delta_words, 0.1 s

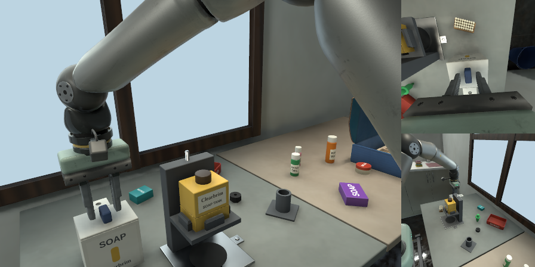R -193 284 441, 0 100 0, -84 0 -54, 36. Camera 413, -1 31 95, 100 4 0

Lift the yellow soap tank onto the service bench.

R right 4 up 40 tipaway 0 open 40
